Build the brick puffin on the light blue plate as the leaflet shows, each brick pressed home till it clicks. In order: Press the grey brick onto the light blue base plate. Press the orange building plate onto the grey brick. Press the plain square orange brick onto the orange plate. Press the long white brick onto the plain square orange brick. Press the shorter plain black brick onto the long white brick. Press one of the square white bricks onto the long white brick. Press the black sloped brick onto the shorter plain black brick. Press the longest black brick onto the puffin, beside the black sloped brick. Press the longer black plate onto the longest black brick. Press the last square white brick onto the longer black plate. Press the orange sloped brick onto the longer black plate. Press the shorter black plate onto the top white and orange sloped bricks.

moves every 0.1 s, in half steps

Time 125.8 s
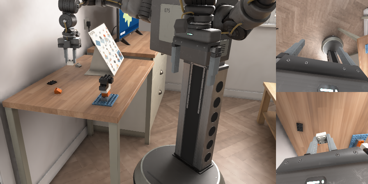C523 R413595569499600495600501502031e430511628 L536554406500600500438500579110e597472411

R594490423500420498500
R592490420500420498500
R590490420500420498500e480470415
R590490420500418500500e483468403
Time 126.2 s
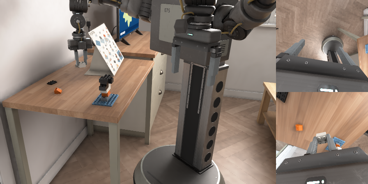C523 R431593554503600496585500553031e426507614 L536554406500600500438500579110e597472411

R588490420498420500500e489468396
R588490418498420498500
R586492418500424498500
R586496420500428498500
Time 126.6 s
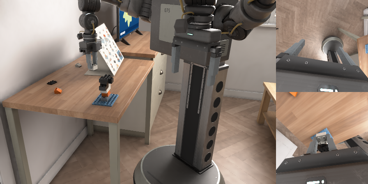C523 R448591539504600498546500589031e424501593 L536554406500600500438500579110e597472411

R578498428500446500500
R568502438498464500500
R547508457500482500500
R531514473e507502452
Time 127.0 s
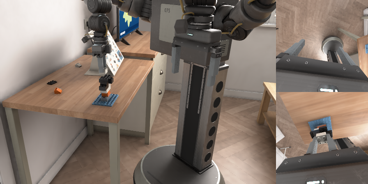C523 R461592526505600499519500598031e426500574 L537555406500600500438500579110e597472411

R512514486
R504512496
hold
hold
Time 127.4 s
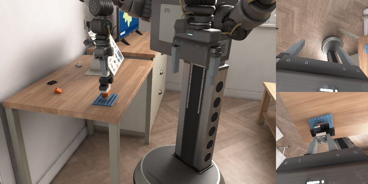C523 R463594525505600499519500598031e426501570 L536554406500600500438500579110e597472411

R500500500
hold
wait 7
R498504500
R498508502
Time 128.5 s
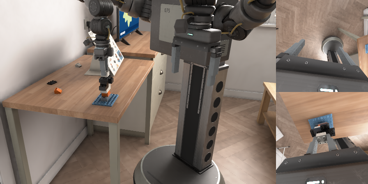C523 R463594525505600499519500598031e426501570 L536554406500600500438500579110e597472411

R498510502500500498500
R500508500
R500508500
R500508500
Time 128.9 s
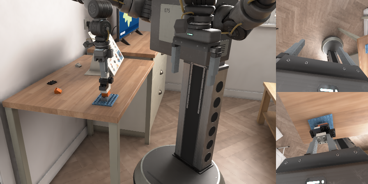C523 R463596525506600499519500598031e426503570 L536554406500600500438500579110e597472411

R500508500
R500508500
R500510500
R500514500
